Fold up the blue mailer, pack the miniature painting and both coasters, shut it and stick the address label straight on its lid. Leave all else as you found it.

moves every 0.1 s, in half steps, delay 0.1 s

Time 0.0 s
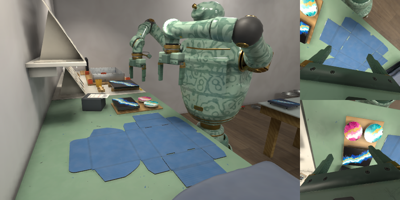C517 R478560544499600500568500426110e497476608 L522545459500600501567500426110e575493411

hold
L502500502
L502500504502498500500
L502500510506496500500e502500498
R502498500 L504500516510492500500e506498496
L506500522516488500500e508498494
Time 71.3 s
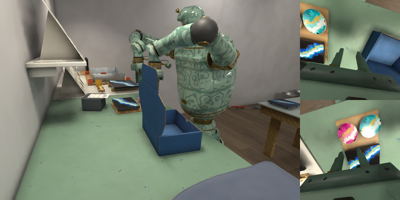C517 R478566547500600500536500407040e472494617 L502566485500600500536500407039e543493429

L500500498 B501466500
B500474500
B500482500
B500491500
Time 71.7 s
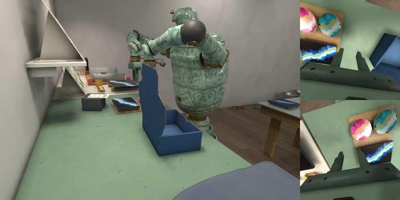C517 R474566558500600500536500407040e467494628 L498566496500600500536500407039e538493440

hold
hold
hold
hold
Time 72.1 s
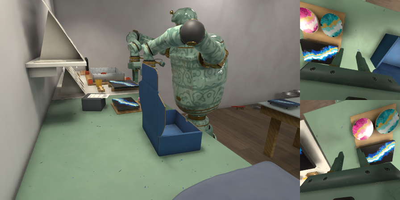C517 R474566558500600500536500407040e467494629 L498566497500600500536500407039e538493441

R496502500 L496502500
R470512492 L470512492
R444524485 L442524485
R428532483 L428532483
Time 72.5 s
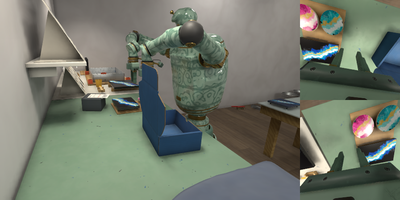C517 R468569557500600500536500407040e466497627 L491569495500600500536500407039e535496442

R426534481 L428532483
R428532481 L430532483
R434528483 L434530483
R458518490 L456518488
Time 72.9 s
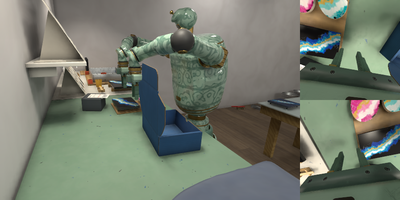C517 R452576553501600500536500407040e463504622 L476576491501600500536500407039e528503446

hold
hold
hold
L500500500
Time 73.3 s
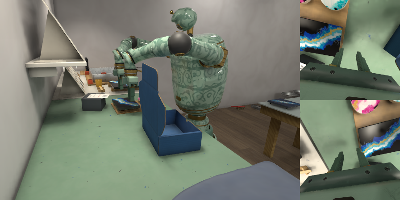C517 R450577553500600500536500407040e463505622 L474577490500600500536500407039e528504446

hold
R500498500
R498498500
hold
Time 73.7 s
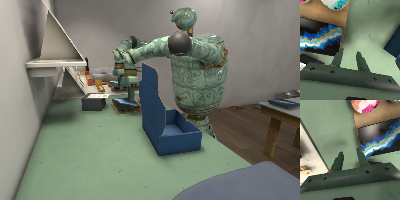C517 R450577552500600500536500407040e463505622 L474577490500600500536500407039e528504446

hold
hold
R498530496500498500500 L502530504500498500500
R494558494500496500500 L502558506500496500500
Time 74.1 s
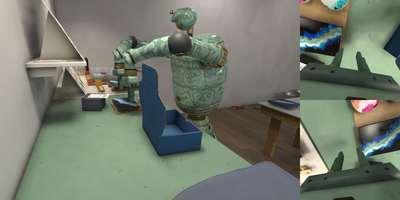C517 R450579552500600500537500407040e463506621 L474579490500600500536500407039e527505446

R494560496 L500560504
R498544498 L500544502
R502536500 L502536502
R502534500 L502534502
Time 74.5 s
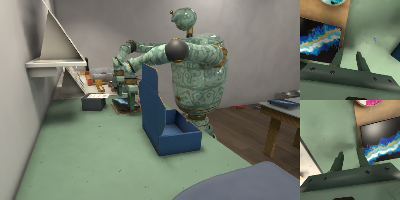C517 R449590551500600500538500407040e462513619 L474590491500600500537500407039e525512447

R504522494 L498520508
R506506486 L496506514
R510498482 L494498518
R510500484 L494498518
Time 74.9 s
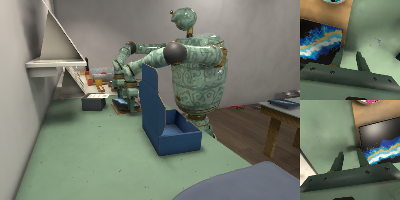C517 R449593549500600501538501407039e461515617 L473593493500600499537499407038e523513449

R506500488
L496500512
hold
hold
R508478490 L498478512
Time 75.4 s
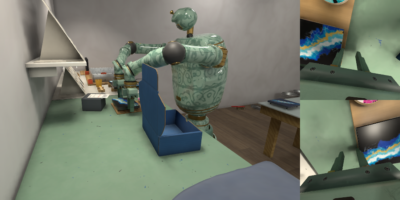C517 R449593549499600502538502407038e461515616 L473593493501600498537498407037e523513450

R512454492498500500500 L502458512506500502500
R530430494502500502500 L516444516512500504500
R548416498508500504500 L534442520516500506500
R560408499512500504500 L546442522520502508500
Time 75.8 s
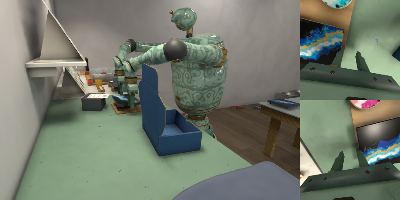C517 R454580550497600506537507407038e463505616 L477584494498600503537503407037e527508445

R562408501514502506500 L548444524522502508500
R564408503516502506500 L550444525524502508500
R562414503514502504500 L548448526522502506500
R542446500508502502500 L530464520516502504500
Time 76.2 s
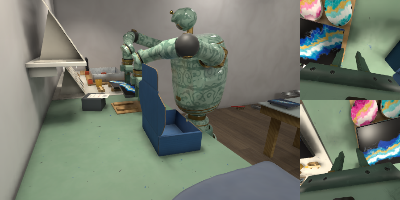C517 R465562552493598519535520408038e468487611 L487573497493599516535517408037e538504437

hold
hold
hold
hold
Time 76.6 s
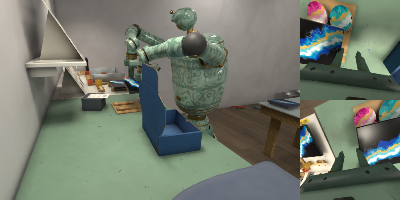C517 R467560552492598521534522409038e469485610 L488572498493598518535519408037e540504436

B500501500
B498506499
R506498492 B494516498
B491528497
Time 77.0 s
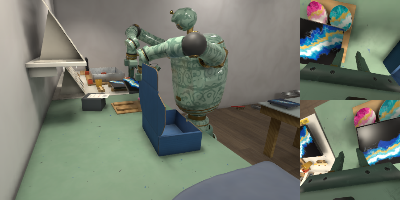C517 R468560552493598521534522409038e471485608 L489572497493598518535519408037e541504434

B488537497
B486541496
B486542495
B487538495
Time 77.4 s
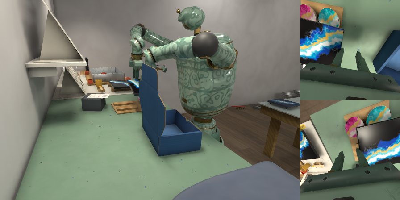C517 R479559539493597521533522408038e483485596 L500572484493598518534519408037e551504420

B489532497
B493522498
B497511499
B499506499
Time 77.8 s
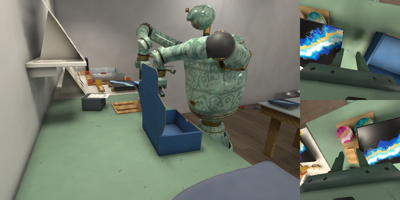C517 R487559530493597521532523408038e490485588 L507572475493598518533520408037e557504412

B498509499
B497516498
B496525498
B495533497
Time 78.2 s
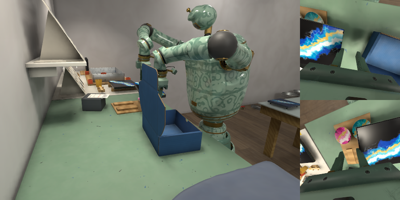C517 R490559525493598521532522408038e494485583 L510572470493598518532519407037e559504407

B494539496
L500494508 B493544495
B492548495
B491552495
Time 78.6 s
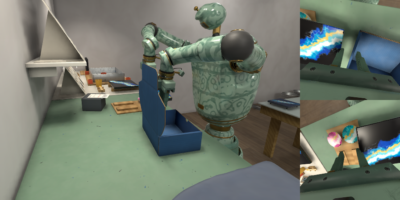C517 R498559510493598521530522407038e503485568 L518572455494598518531519407037e566504391

B491554494
B491556494
B491556494
B491555495
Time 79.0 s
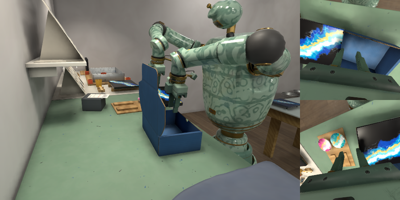C517 R509559491494597521529522407038e515485549 L528572435494598518530519406037e575504370

B492553495
B493549495
B493545495
B493539496
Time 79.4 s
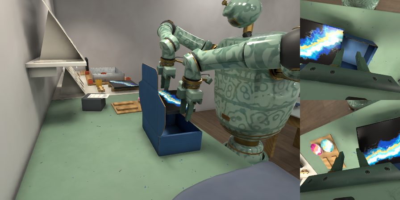C517 R518559475494597521528522407038e525485531 L536572419494598518528519406037e583504352

B494533496
B496526497
B497518498
B498511499
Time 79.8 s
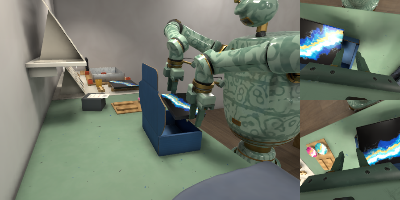C517 R524559464494597522527522406038e531485521 L541572408494598519527519406037e587504342

hold
hold
hold
hold
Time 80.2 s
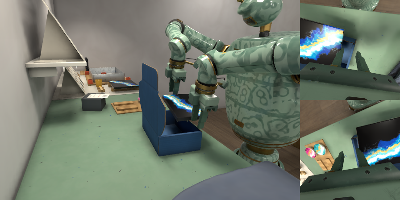C517 R525559463494597521527522406038e532485520 L542572407494598518527519406037e587504341

hold
hold
hold
R478530486486498496500 L474504502494500498500
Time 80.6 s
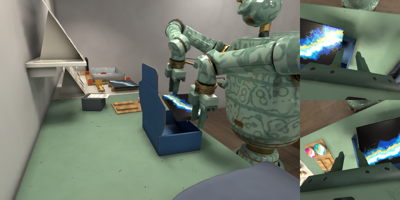C517 R524560463494598521527521406038e532485520 L541572406495598518527519406037e587504341

R450558479476500494500 L446512493484500496500
R436574477472500492500 L432518493478500494500
R440574477472500492500 L438520495480500496500
R460570478478500494500 L456532498486500498500
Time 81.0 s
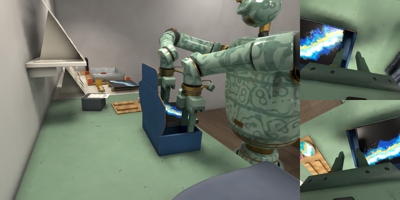C517 R512574460498600506528507404038e526500525 L530576403500600503528503404037e578504350

R480566484486500496500 L474546504494500500500
R494566486 L486558506
R500564488 L492562508
R504560488 L496558510
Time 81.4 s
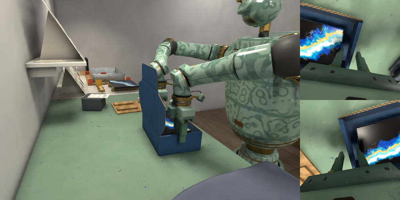C517 R508588459499600502528502404038e524511525 L526588401501600498528498404037e573511354

R504552490 L498550512
R506540490 L498538512
R506526490 L498526512
R506512490 L498512512
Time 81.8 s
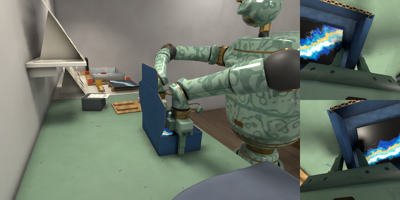C517 R508597459499600502528502404038e524517524 L526597401501600498528498404036e572516355

R506506490 L498504512
R506506490496500498500
hold
hold
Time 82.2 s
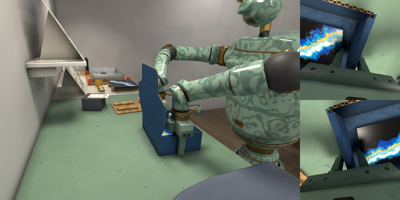C517 R508597459499600501527501404038e524517524 L526597401500600499528499404037e572517354

R504504496 L500502506
R502502502 L502500500
R500502506 L504498496
R500492510 L504490492
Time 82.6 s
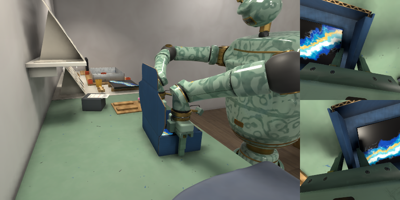C517 R508597460500600500527500404040e524518526 L526597401500600500528500404039e573517353

R500454508 L504454492
R500414504 L502416496
R500396502 L502396498
R500400508500498500540 L506398498
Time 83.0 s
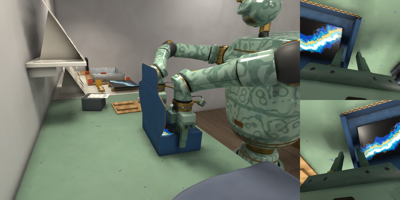C517 R508583461500600500528500404040e525509529 L526582400499600500527500404039e576508351

R498424536500488500540 L518414488504500504500
R495452568500476500540 L532432478508500510500
R495476590500470500529 L544448470510500514500
R495490598500466500500 L548460468512500514500
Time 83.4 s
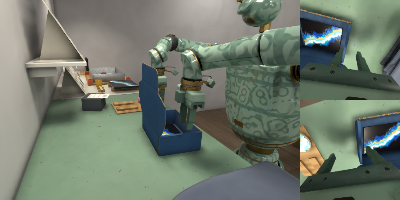C517 R507571473499600499541499409110e529504542 L532567396492600505527507404039e586500343

R493498602502464500500 L546468468512500512500
R491502604502464500500 L544472470510500512500
R489506604502462500500 L538476476510500510500
R489510604500460500500 L530480482508500508500
